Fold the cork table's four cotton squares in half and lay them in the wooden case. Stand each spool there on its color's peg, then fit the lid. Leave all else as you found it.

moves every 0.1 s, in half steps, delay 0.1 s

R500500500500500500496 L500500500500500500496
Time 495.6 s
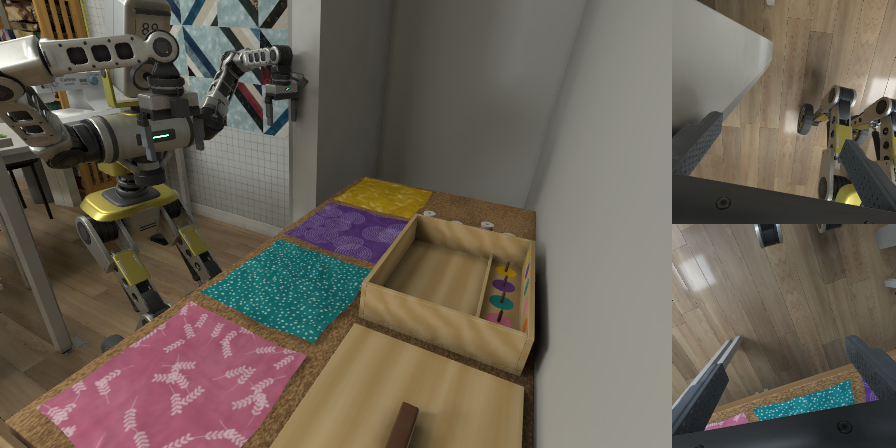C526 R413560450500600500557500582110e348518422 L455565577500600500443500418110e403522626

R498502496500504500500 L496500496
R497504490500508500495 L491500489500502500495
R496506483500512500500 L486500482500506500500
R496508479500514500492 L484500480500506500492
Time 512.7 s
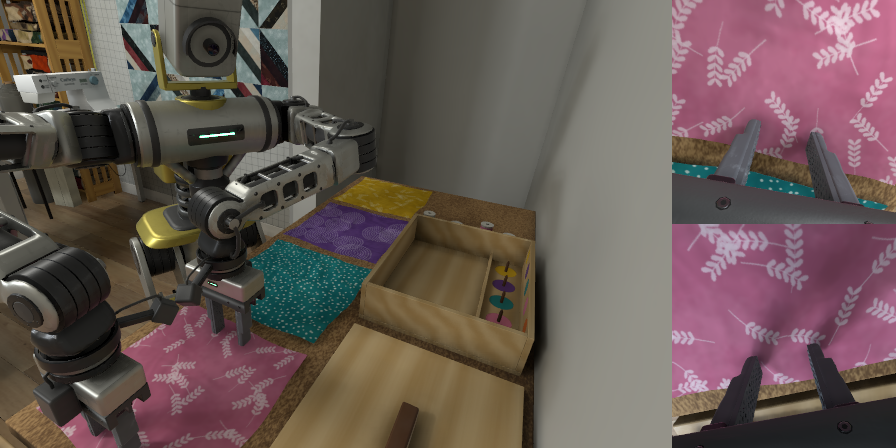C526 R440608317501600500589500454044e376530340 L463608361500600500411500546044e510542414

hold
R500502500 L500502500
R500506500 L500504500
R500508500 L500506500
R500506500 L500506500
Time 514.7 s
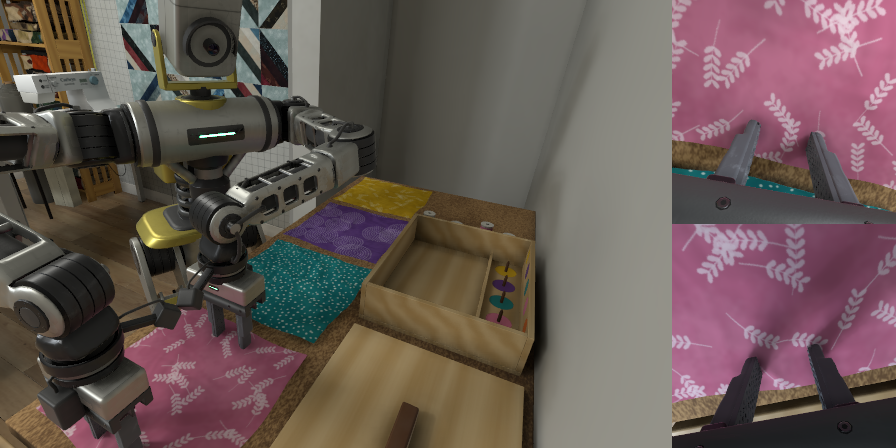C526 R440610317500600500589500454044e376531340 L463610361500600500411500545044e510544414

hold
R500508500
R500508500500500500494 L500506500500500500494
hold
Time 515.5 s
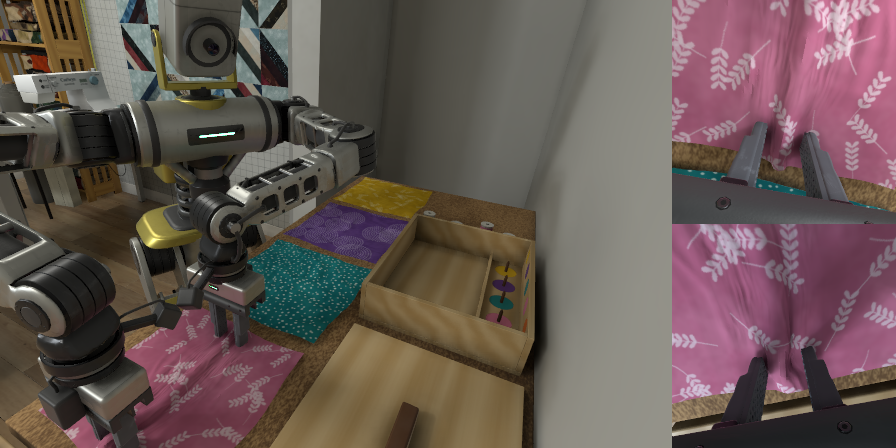C526 R440610317500600500589500454028e376531340 L463610361500600500411500546027e510544414

R500508500
hold
R500506500500500500494 L500506500500500500494
hold
hold
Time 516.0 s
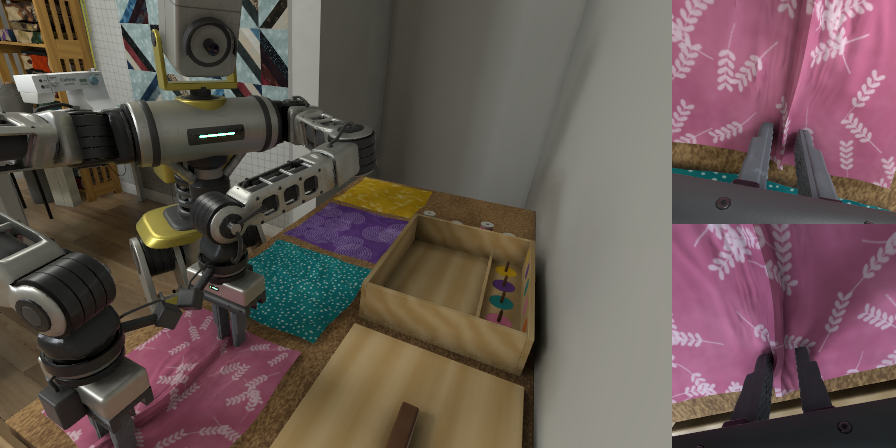C526 R440610317500600499589500454022e376531340 L463610361500600500411500545022e510544414

R500508500
R500508500502500500494 L500506500500500500494
hold
hold
R498506500
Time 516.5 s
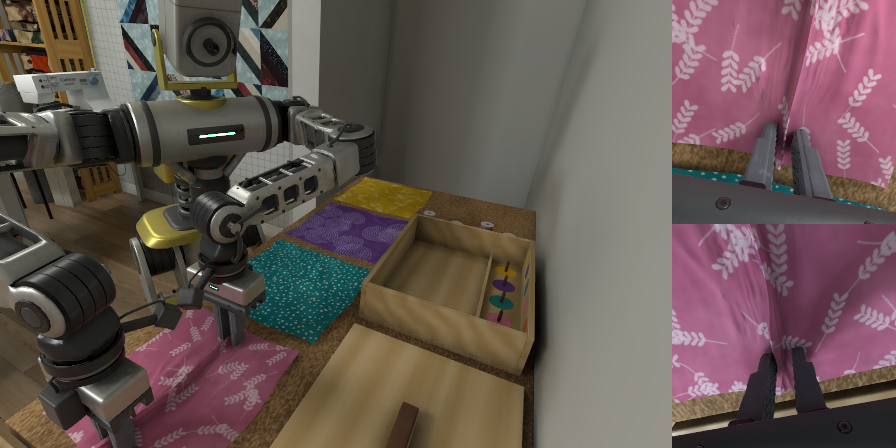C526 R440610317500600500589500454016e376531340 L463610361500600499411500545016e510544414

R498506500500498500494 L500506500502500500495
hold
R498508500500500500500
L500508500
R498508500500500500497 L500508500500500500496
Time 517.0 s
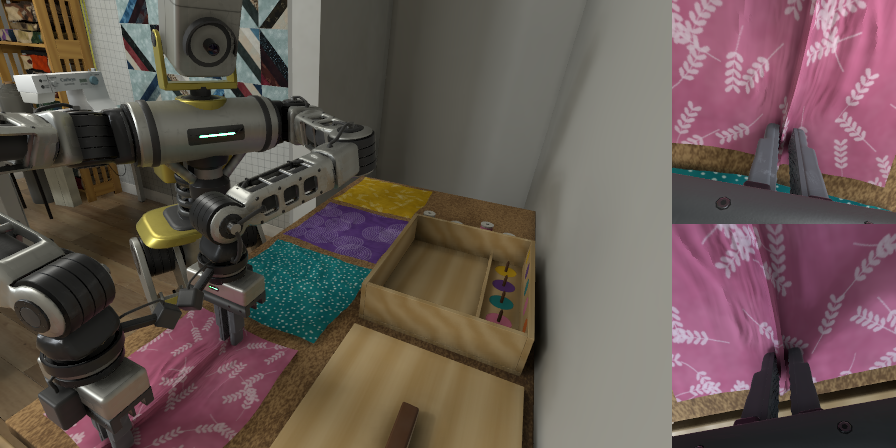C526 R440610317500600500589500454011e376531340 L463610361500600500411500545011e510544414

R498508500500500500497
hold
hold
R500506500502500500495 L500506500500500500495
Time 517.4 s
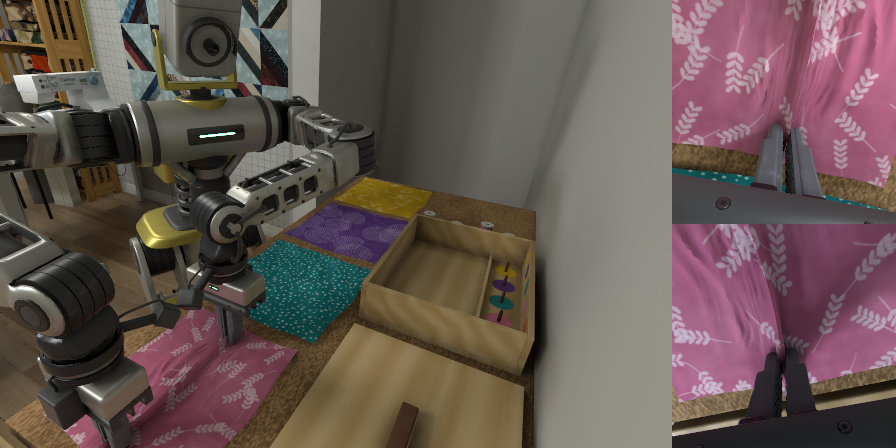C526 R440610317500600499589499454006e376531340 L463610361500600500411500545005e510544414

hold
L500508500
R500508500
hold
hold
R500506500500500500500
hold
L500510500
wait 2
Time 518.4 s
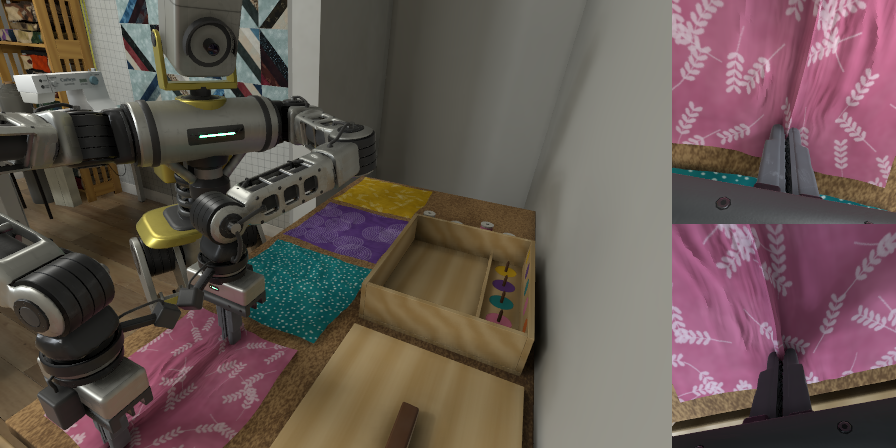C526 R440610317500600500589500454002e376531340 L463610361500600499411500545002e510544414

hold
R500500500 L500502500
R500492500 L500494500
R500482498 L500484500
R500476500 L500476500
R500472500 L500472500
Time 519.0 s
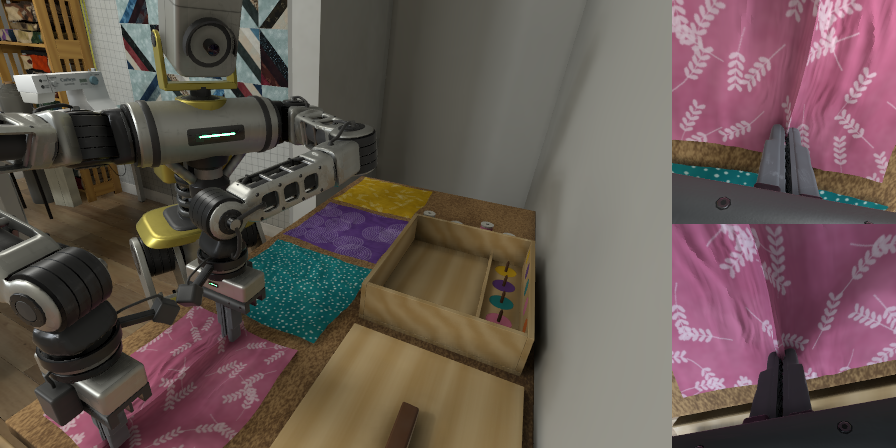C526 R440607317500600500589500454002e375530340 L463608361500600500411500545002e510543414

R500468500 L500468500502500500500
R500464500 L500464500
R500460498 L500460500
R498458500 L500456500
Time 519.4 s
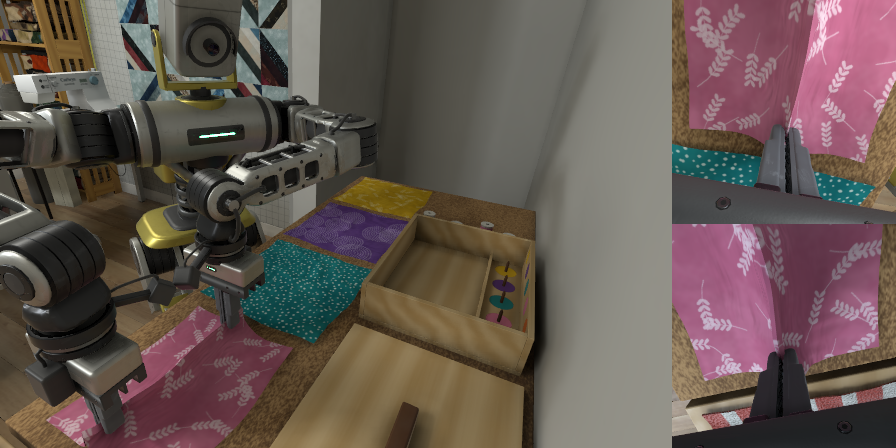C526 R440600317500600500589500454002e374528341 L463600361500600500411499545002e510540415

R498454500 L500454500
R500452500 L500452500
R502450500 L500452500e496470502
R502450498502500502500 L502450498e494468501
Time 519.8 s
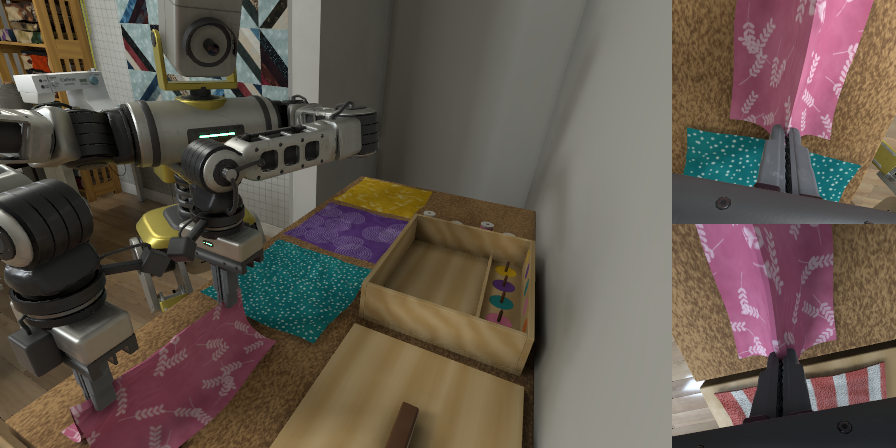C526 R440590317501600500589500454002e373525342 L463590361499600500411499545002e510535415

R502450498e505476507 L502452500
R502452498 L504452498
R506452497 L506452497
R509458495 L506458497
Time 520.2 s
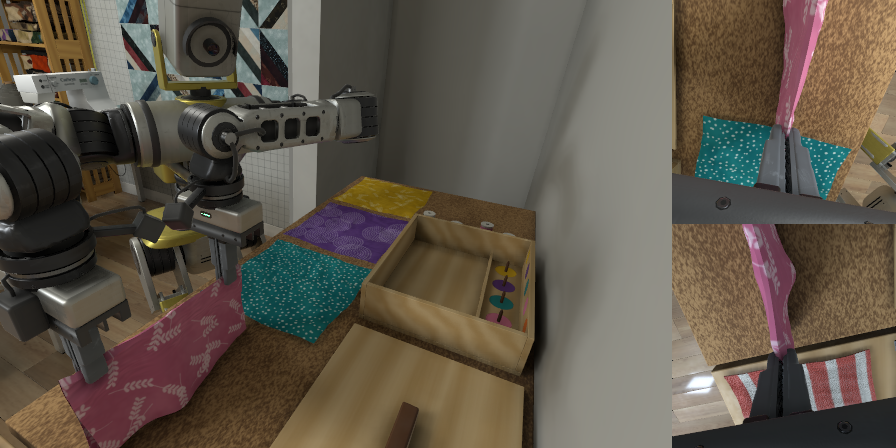C526 R441579317500600501589500454002e374520343 L464579360499600500411499545002e509529416

R509462495 L506460497
R509464495 L507464495
R509466495 L507468495
R506472497 L506474497500500498500
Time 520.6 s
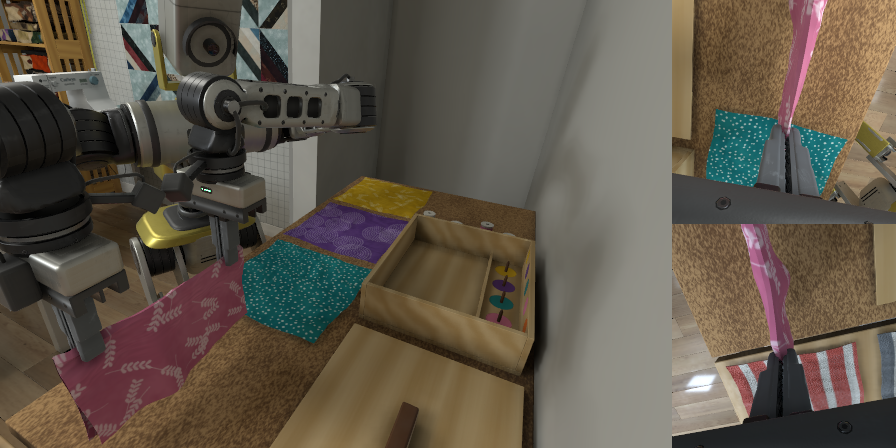C526 R443571316500600501589500454002e376517343 L465571359499600500411499545002e509525416

R506476497 L506476497
R506480497 L506478497
R504484498 L504484498
R502492498 L502492498
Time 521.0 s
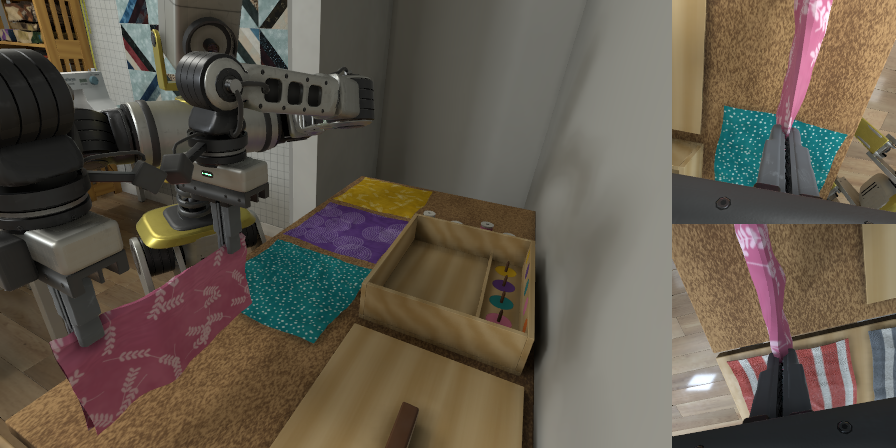C526 R444566315500600501589501454002e378516344 L466566359500600500411500546002e507523416

hold
L500500500
hold
hold
R500500500
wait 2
B500500502
B500500510
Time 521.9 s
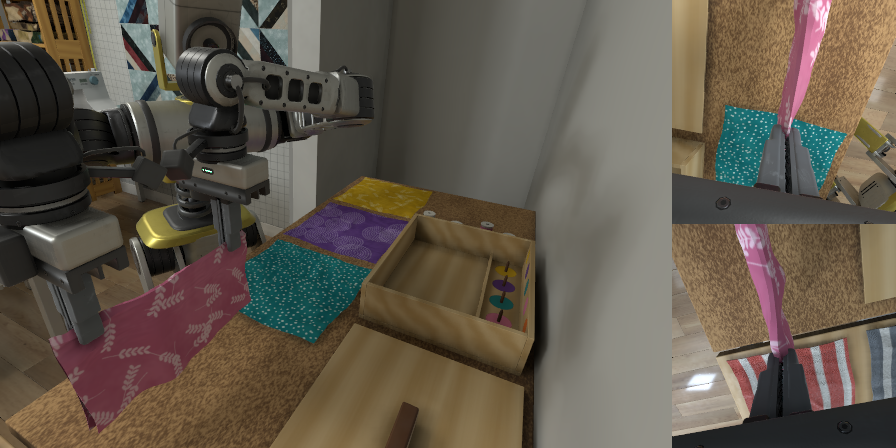C526 R444565315500600501589501454002e379515344 L466565359500600500411500545002e507522417

B500500524
R502500500 L502500500 B500500539
R504500500 B500500552
L502500502 B500500562
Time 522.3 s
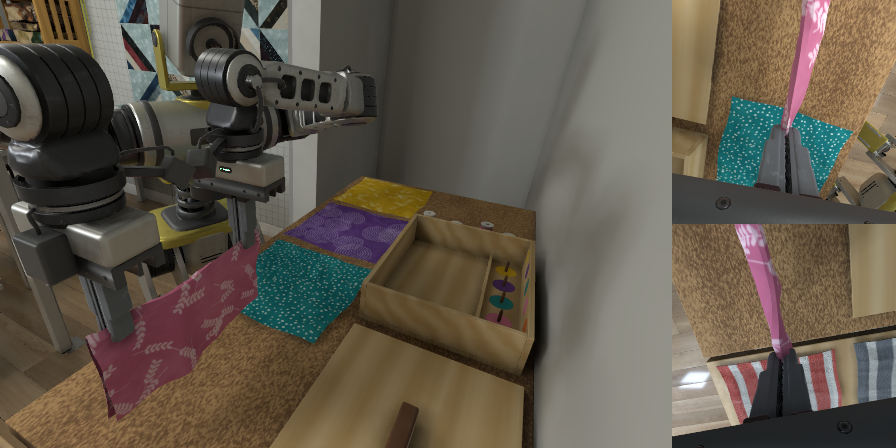C526 R453565316500600501592501460002e386515341 L473565362500600500408500540002e510522422

R502500502498498500500 L502500502 B500500569
B500500572
B500500572
B500500568
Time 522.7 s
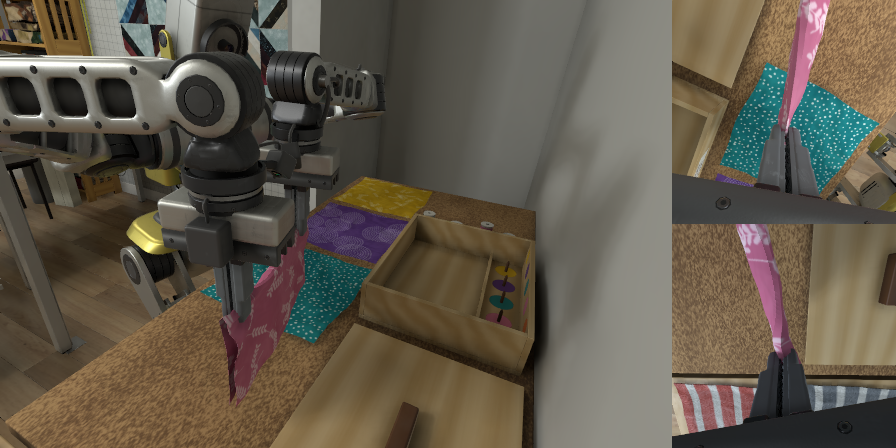C526 R481565325500600500598500480002e410515336 L491565373500600500402500520002e515522440

B500500560
B500500549
B500500537
R498500498 B500500522
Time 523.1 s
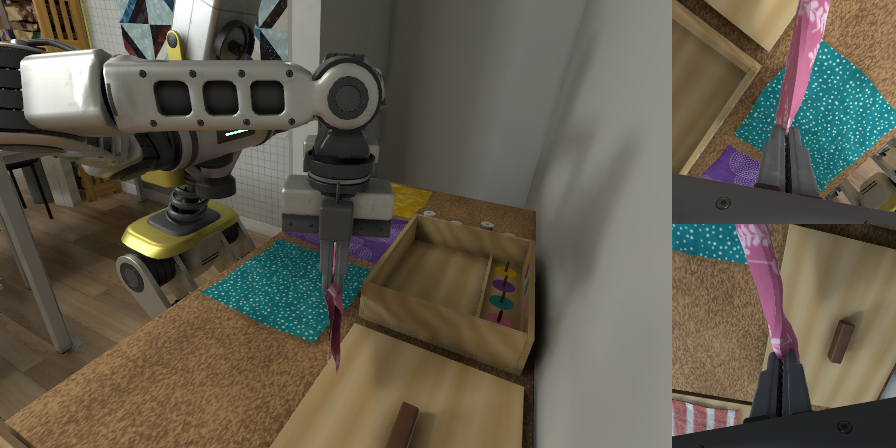C526 R504565338500600500600500498002e433515335 L505565387500600500400500502002e516522457

L498500498
R496500498
hold
hold
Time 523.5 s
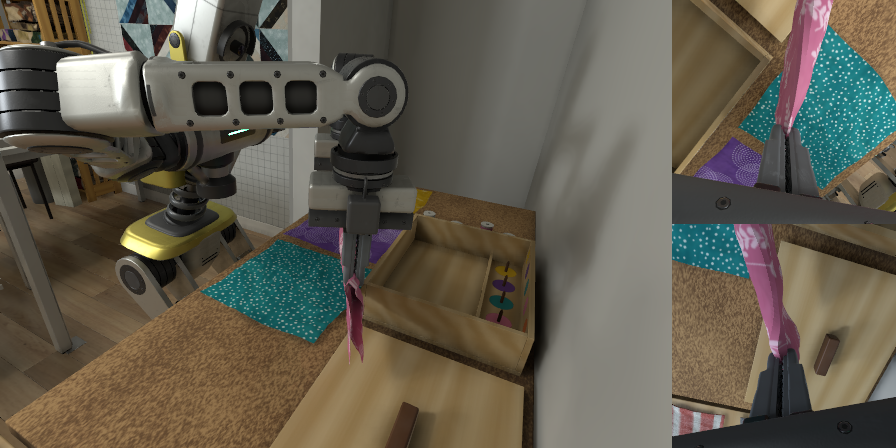C526 R508565341500600500600500502002e437515335 L507565390500600501400500498002e516522460

hold
hold
hold
hold
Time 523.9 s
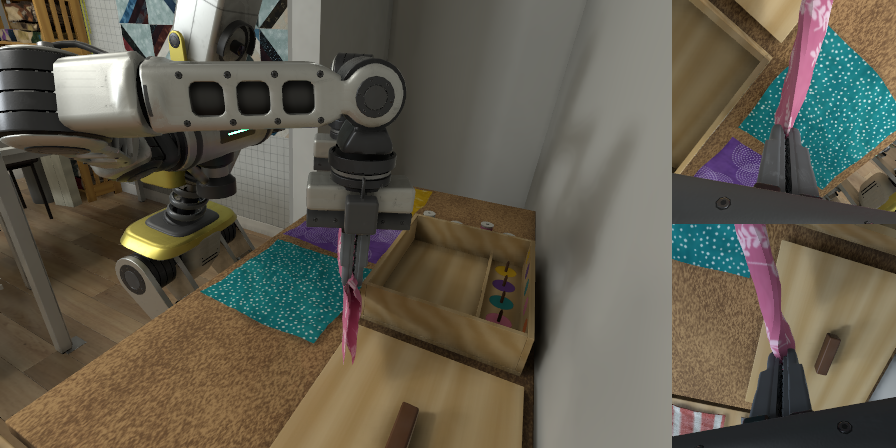C526 R508565341500600500600500502002e437515335 L507565390500600501400500498002e516522460

hold
hold
hold
hold
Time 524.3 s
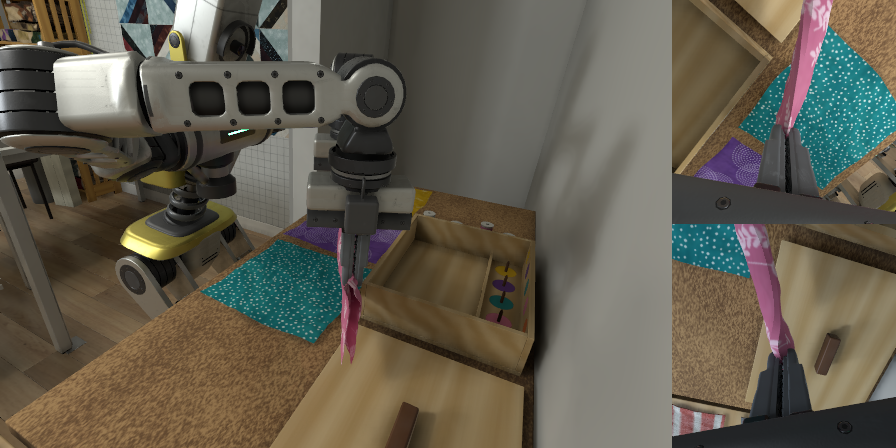C526 R508565341500600500600500502002e437515335 L507565390500600501400500498002e516522460

hold
hold
hold
hold
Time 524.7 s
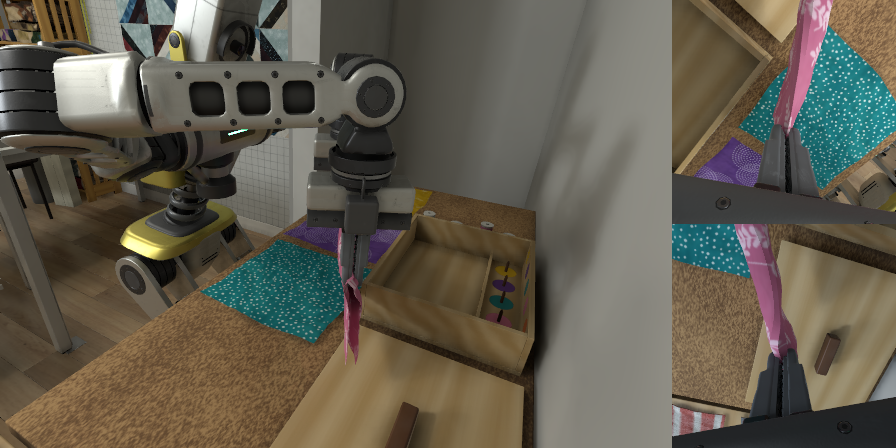C526 R508565341500600500600500502002e437515335 L508565390500600501400500498002e516522460

hold
hold
hold
R504498504500502498500 L507498505500502498500
R507494511500504498500 L515494512500504498500
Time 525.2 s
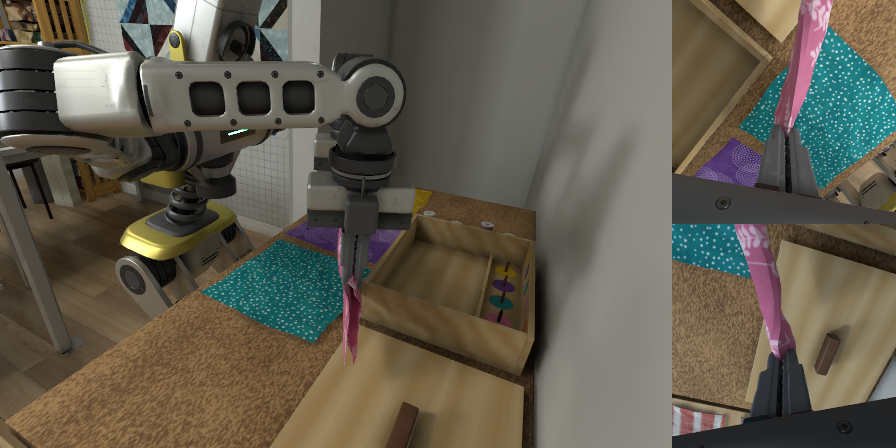C526 R508565341500600500600500502002e437515335 L508565390500600501400500498002e516522460

R510492517500506496500 L520490516498506498500
R512490519500508496500 L522490519498506496500
R514490520500508496500 L526490519500506496500
R516488522498508496500 L530488522500508496500
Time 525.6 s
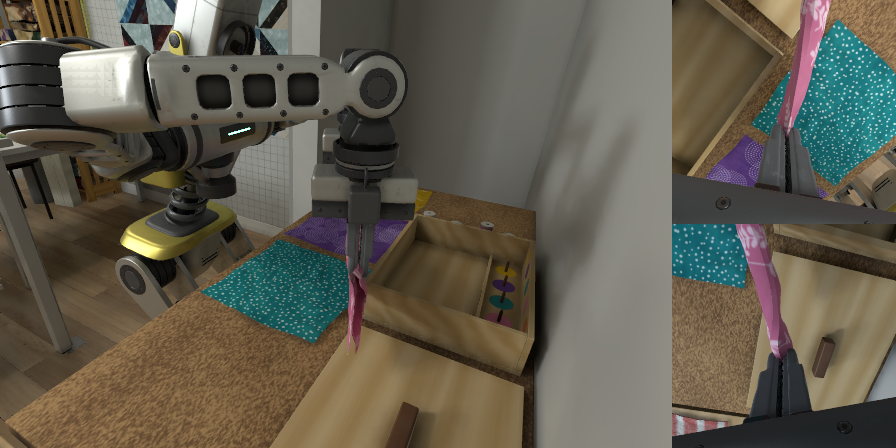C526 R511563344503600500600497497002e437514336 L512563394503600500400503503002e518522464

R519488524499508494500 L535488524501510494500
R521490527501508494500 L537488526501510494500
R523492529501510494500 L541492527499510494500
R527496531499512494500 L545494529499510494500
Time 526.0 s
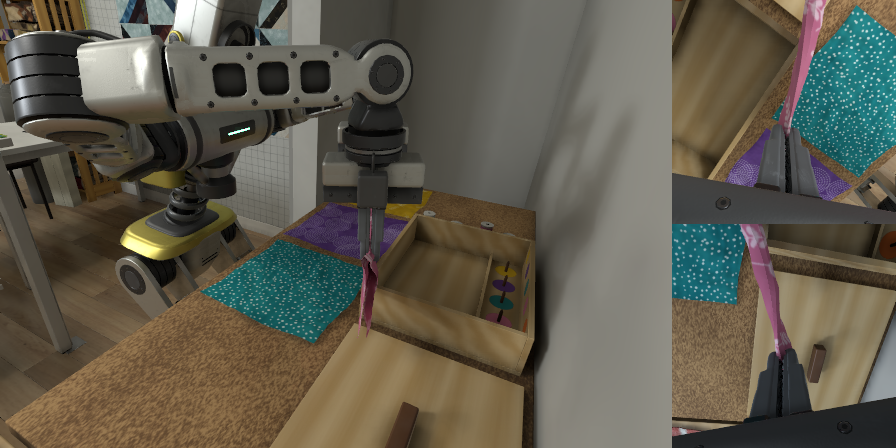C526 R515561350507600500599493491002e440513338 L520561399506600500401506510002e521521469

R530498534499512494500 L551498532499512494500
R534500534499512492500 L557500533499512492500e514494536
R540500537499514492500 L563502533499514492500
R544500539499514492500 L565500534499514492500
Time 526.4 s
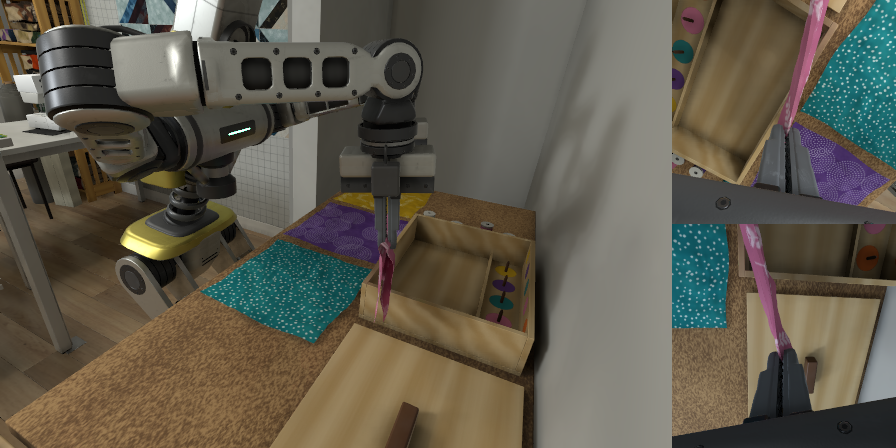C526 R522560357512599498598488481002e445511341 L531560406512599498402512519002e524521477

R546500539499514494500e537486530 L569502534499514494500
R548500540497514492500 L571500534499514492500
R548500538497514492500 L571500532499514492500
R548502536499512494500 L569502530499512494500
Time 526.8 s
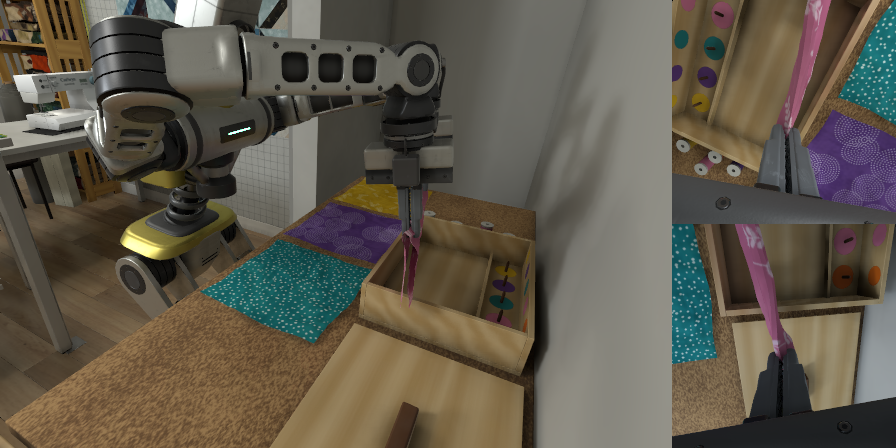C526 R532560366517598495594483471002e453509347 L546560413517598495406517529002e527522485

R549502532499512494500 L569504526499512494500
R549502530497512492500 L568502522497510494500
R547502526497510492500 L562502517497510494500
R544504519497508494500 L559502513497510494500
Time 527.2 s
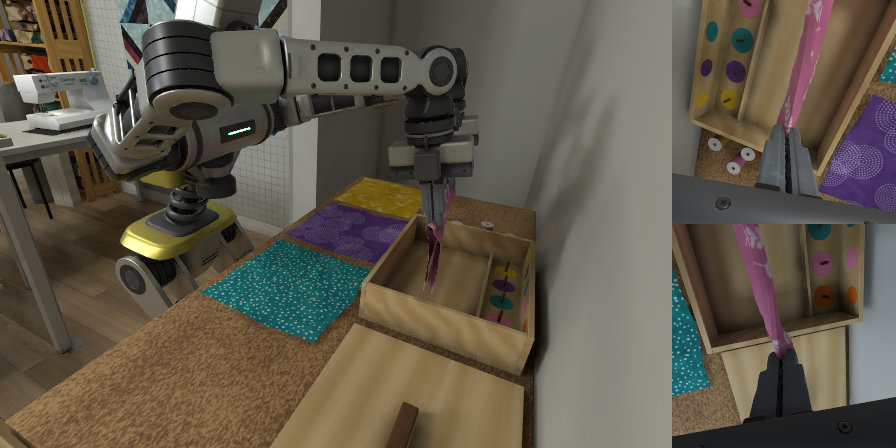C526 R542561373521597491590477463002e461509355 L561561418520598492409522536002e529524490

R541504513498506496500 L553504508499508494500
R539506509498506496500 L546506505499506494500
R536514504499506494500 L540514501499504494500
R532522500497504494500 L538522498498502496500
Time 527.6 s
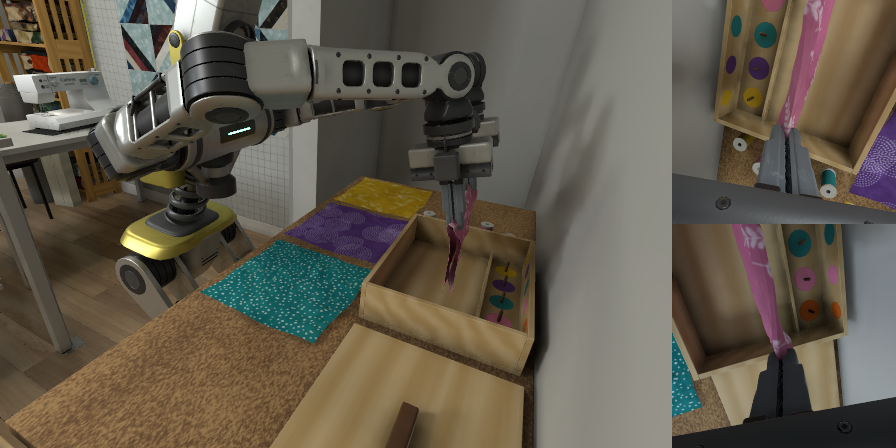C526 R551562376523597489588474459002e468511361 L572562420524597489413526541002e530525490

R528530497 L535530496498502496500
R526538499498502498500 L529536495498502496500e503516494
R522540499498502498500 L527540495498502496500e500514500
R521538496498502496500 L523538495498502498500
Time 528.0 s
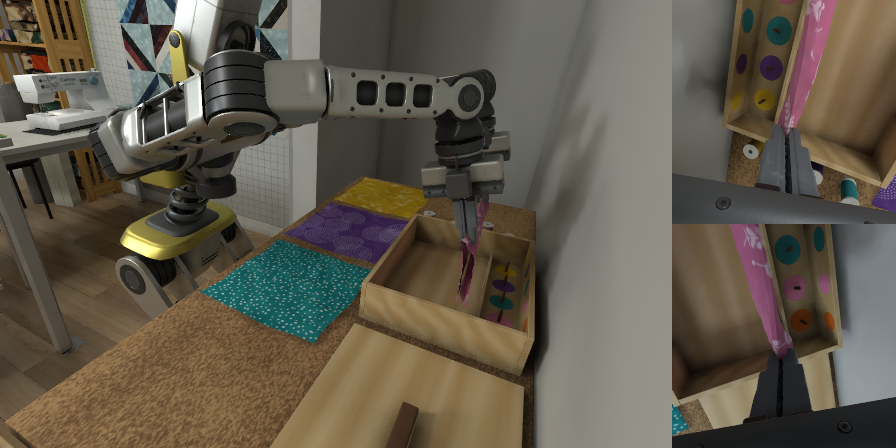C526 R557569375526596487586471458002e473515364 L579569419526596488414529542002e530529488

R519534494 L519534494498502498500
R517530496 L517532496
R512528497 L514526498
R510522497498500498500 L513522495
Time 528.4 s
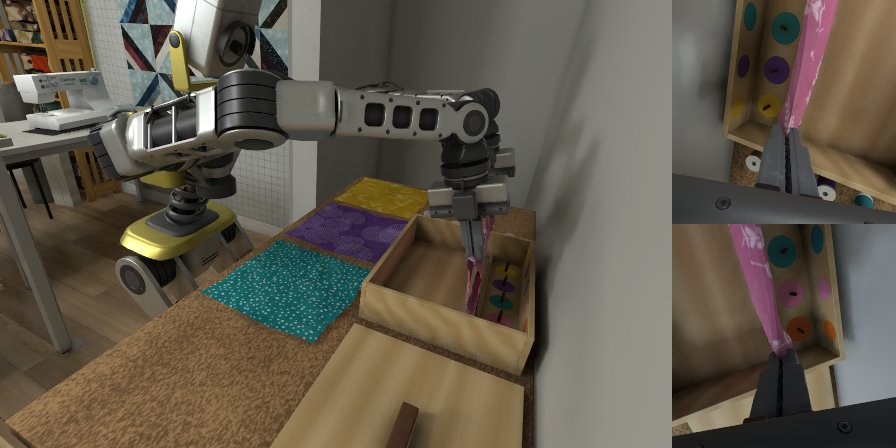C526 R561576374527595487585470457002e476520366 L583577419527595487415530543002e530532487

R506512497 L506512497498500498500
hold
R500500500
hold
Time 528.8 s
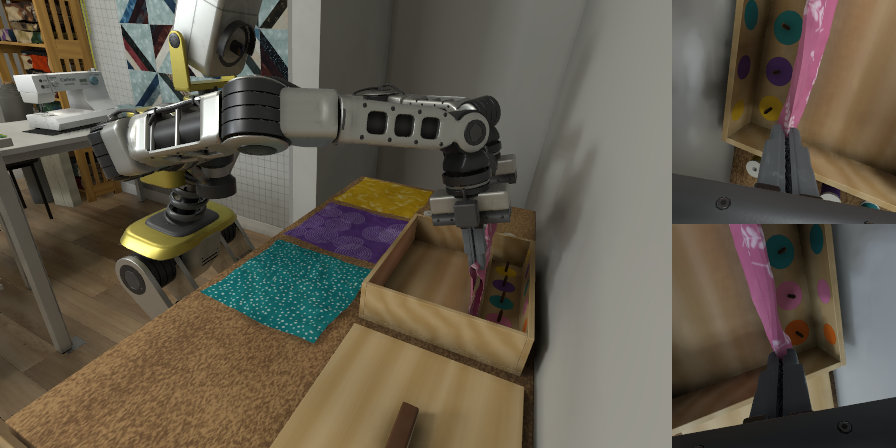C526 R562579374528595486585469458002e477522367 L584579418528595486415531543002e531534486

hold
hold
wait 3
R498504500500502500500 L500506500500502502500
R496510500502502502500 L498510500
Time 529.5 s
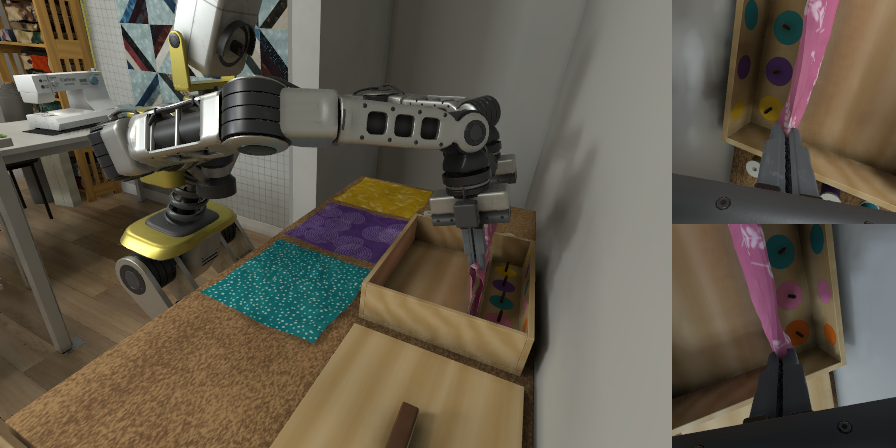C526 R562579374528595486585469457002e477522367 L584579418528595486415531543002e531534486

R494516501 L494516501502500502500
R492518503502500502500 L492518503502500504500
R487520507502500504500 L487520507504500504500
R483522510503500506500 L483520510504500504500
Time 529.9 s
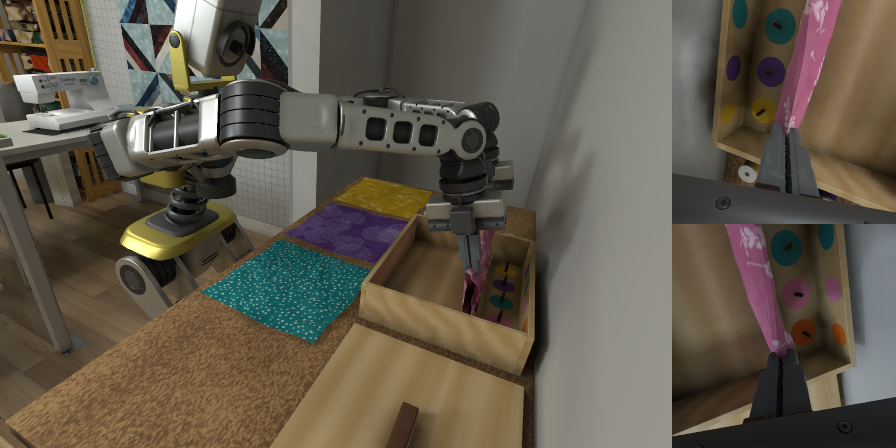C526 R561582374526596487585471457002e476523366 L583582418525596487415529543002e531536487

R479520512503500506500 L479520512503500506500
R474518513504500504500 L476518513503500506500
R477518511504502504500e491492491 L474518513503500506500
R477520511503500506500 L477520511503500506500
